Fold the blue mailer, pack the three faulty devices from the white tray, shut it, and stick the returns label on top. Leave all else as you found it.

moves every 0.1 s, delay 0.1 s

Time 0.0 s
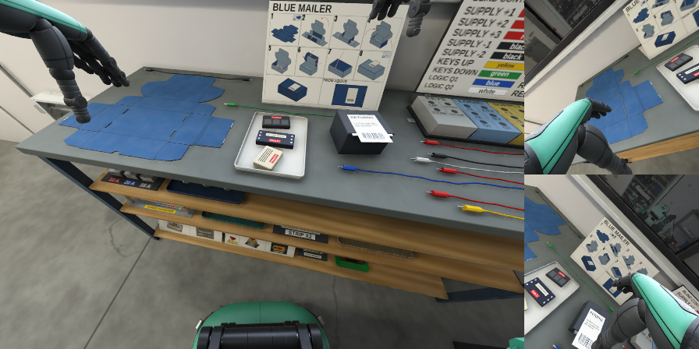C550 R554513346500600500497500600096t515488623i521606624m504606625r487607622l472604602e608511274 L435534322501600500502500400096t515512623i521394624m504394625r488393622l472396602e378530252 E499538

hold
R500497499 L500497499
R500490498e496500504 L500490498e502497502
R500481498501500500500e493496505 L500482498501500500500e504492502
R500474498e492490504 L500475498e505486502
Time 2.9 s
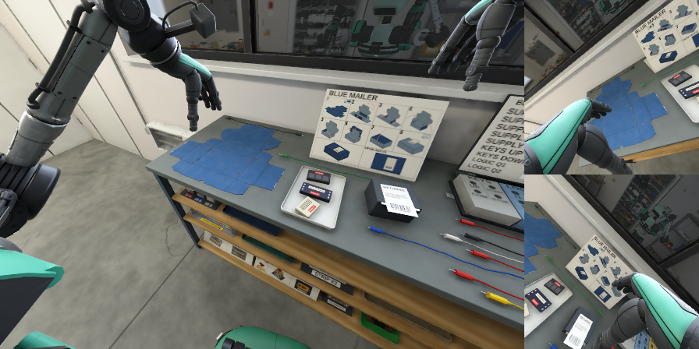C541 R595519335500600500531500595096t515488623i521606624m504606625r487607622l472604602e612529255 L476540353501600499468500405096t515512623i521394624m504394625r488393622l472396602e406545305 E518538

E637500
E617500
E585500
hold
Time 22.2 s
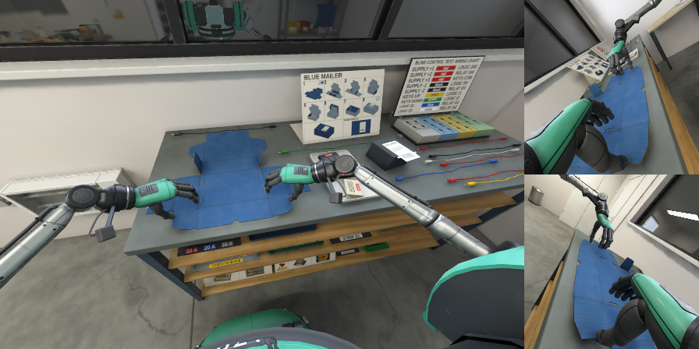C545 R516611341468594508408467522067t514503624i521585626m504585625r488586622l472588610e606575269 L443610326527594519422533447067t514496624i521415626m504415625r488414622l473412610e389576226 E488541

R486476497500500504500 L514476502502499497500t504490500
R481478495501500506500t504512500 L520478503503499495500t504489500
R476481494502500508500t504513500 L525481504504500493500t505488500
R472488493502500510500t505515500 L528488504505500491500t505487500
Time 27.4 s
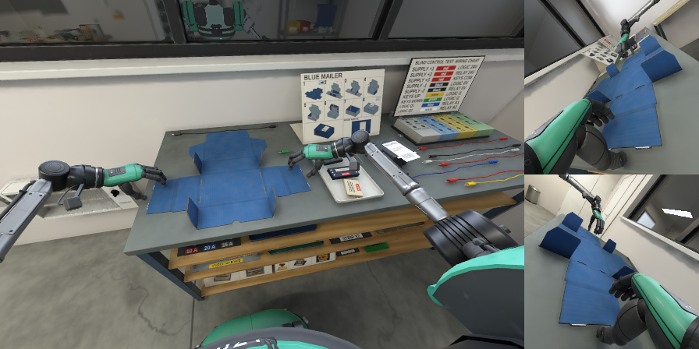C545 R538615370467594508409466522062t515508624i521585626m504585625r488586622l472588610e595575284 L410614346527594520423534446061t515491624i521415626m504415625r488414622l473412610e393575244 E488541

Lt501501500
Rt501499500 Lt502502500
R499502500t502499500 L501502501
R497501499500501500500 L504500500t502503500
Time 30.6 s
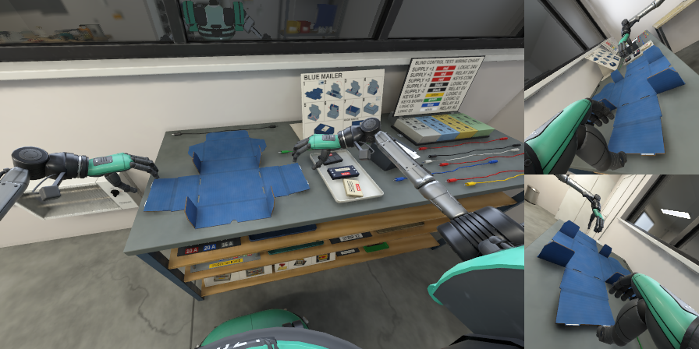C545 R541603370467594508409466522061t515509624i521585626m504585625r488586622l472588610e599571283 L408602344527594520423534446062t515492624i521415626m504415625r488414622l473412610e390571243 E488541

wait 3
L500499500
hold
L501499500
hold
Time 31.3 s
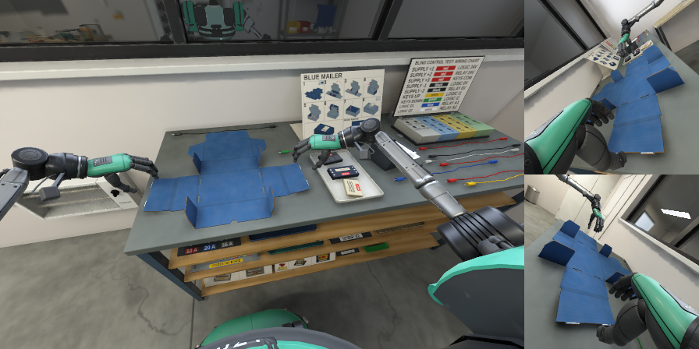C545 R541604370467594508408466522061t515509624i521585626m504585625r488586622l472588610e599571283 L408602344527594520423533446062t515492624i521415626m504415625r488414622l473412610e390571243 E488541

hold
hold
R497510499 L501511501500500499500
R494521498 L502521502
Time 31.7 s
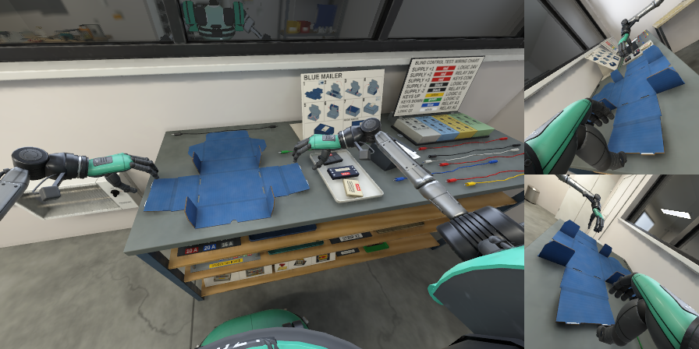C545 R541604370467594508409466522061t515509624i521585626m504585625r488586622l472588610e599571283 L409602344527594520423533446062t515492624i521415626m504415625r488414622l473412610e390571243 E488541

R492528498 L503527503500501499500
R491525499500500501500 L504525503
R489516498 L508516503
R487504497 L512505502
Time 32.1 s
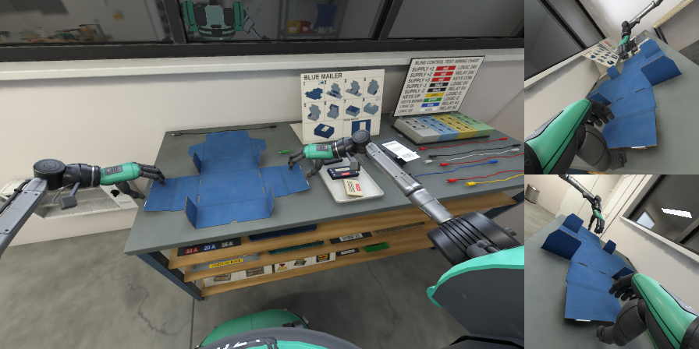C545 R538614369466594508409466522061t515509624i521585626m504585625r488586622l472588610e597575283 L410613345529594519423535447062t515492624i521415626m504415625r488414622l473412610e393574245 E488541

R490494498 L511494501
R493487498 L507487501
R492484498 L507483502
R490482498t502504501 L510482502t502496501e495494500
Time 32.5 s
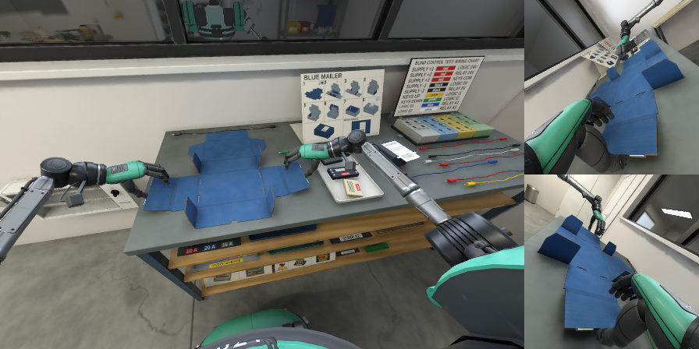C545 R534611369467594508409466522065t514505624i521585626m504585625r488586622l472588610e596575283 L414610346528594520422534447065t513495624i521415626m504415625r488414622l473412610e393575245 E488541

R486481497 L515481502t503495501
R482481497t503507501e502495504 L518481503500500499500t503493501
R477482496500500501500t503508500e500496504 L523482504500500498500t504491501
R476482496500500502500t502506500 L525481505501500498500t503491500
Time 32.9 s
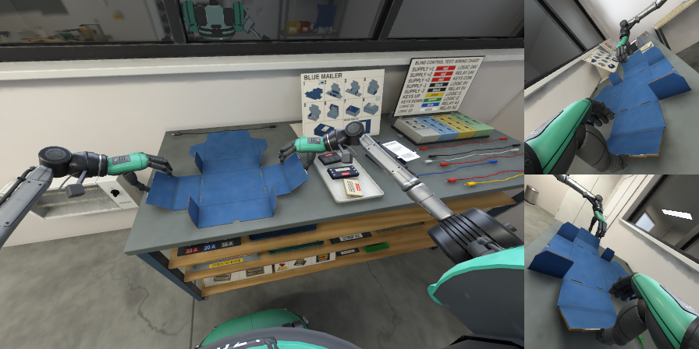C545 R528604368467594508409466522064t514506625i521585626m504585625r488586622l472588610e597574284 L420602347528594519422534447066t514496624i521415626m504415625r488414622l473412610e392573245 E488541

R475480495t502506500 L527480505501500498500t504491500
R475479495500500502500 L525479505501500498500t503494500
R474478495 L525478505501500498500
R474479495501501502500t502504500 L525478505502500498500t502496500
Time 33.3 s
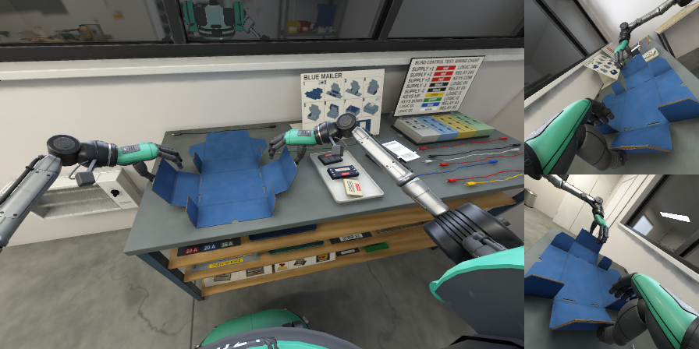C545 R518595366465593508409464522062t515509624i521585626m504585625r488586622l472588610e595573286 L430594349530593520423536448061t516490624i521415626m504415625r488414622l473412610e393573247 E488541

R473481495501501503500 L527480505502500498500t501497500
R471483495501500504500 L530483505502500497500
R470487494501500504500 L531486505502500497500t500498500
R470490495501500504500t502502500 L530490505502500496500t500499500
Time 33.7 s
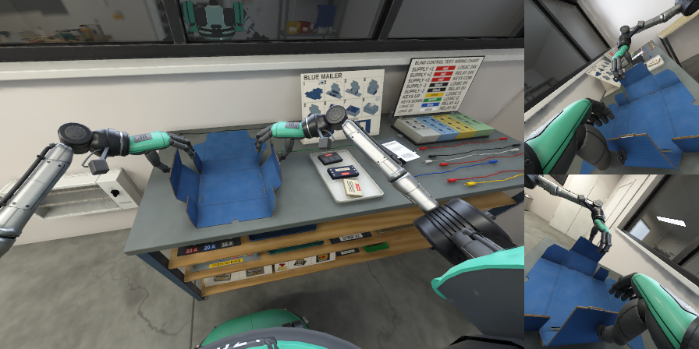C545 R506587364461592509411460522060t516510624i521585626m504585625r488586622l472588610e592573289 L442586351533592522424540449059t516489624i521415626m504415625r488414622l473412610e395573250 E488541

R471493494501500504500t501501500 L529494505503500496500
R474496495501500504500t501500500 L526496505503500496500t499500500
R484498497t500499500 L517498503
R494499499 Lt499501500
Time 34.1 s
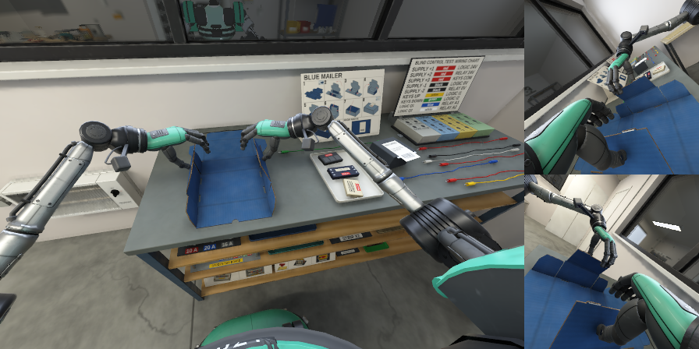C545 R494585361457589510413455521060t516510624i521585626m504585625r488586622l472588610e587575290 L453583353538589525426545450060t516489624i521415626m504415625r488414622l473412610e398575253 E488541

hold
R500500499500500501500t500500501 Lt500501500
hold
R500500500 Lt500501500
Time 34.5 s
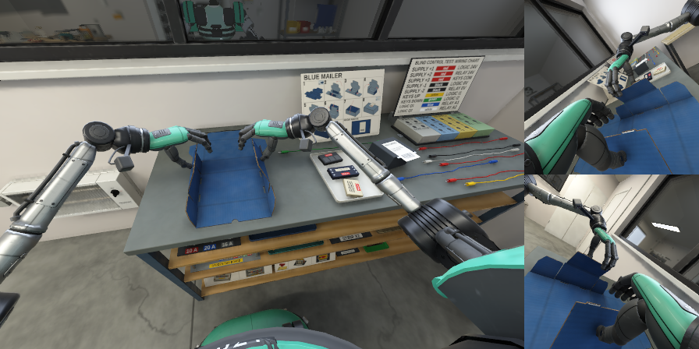C545 R494584361456589511414454521061t516509625i521585626m504585625r488586622l472588610e586575290 L454583353538589525426546450061t515491624i521415626m504415625r488414622l473412610e399575253 E488541

Rt500499500
hold
R500501501 L500501500t500501500
hold
Rt499500499
hold
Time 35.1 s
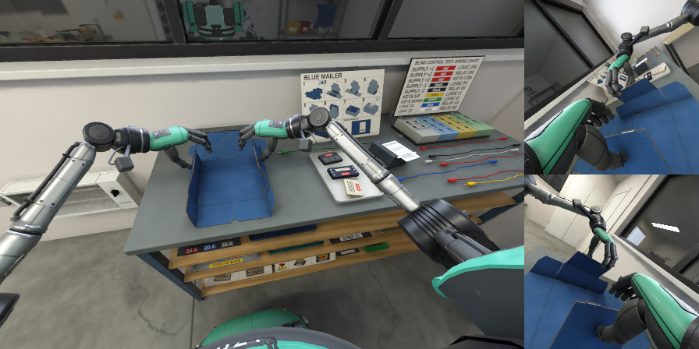C545 R494585361456589510414454521062t515508625i521585626m504585625r488586622l472588610e586575291 L454583353538589525426546450062t515492624i521415626m504415625r488414622l473412610e399575253 E488541

hold
R513497503500500498500 L486497498499500502500t500501500
R527494505499500496500t500501500 L473494495498500503500
R533491507499500494500 L467491495497499504500
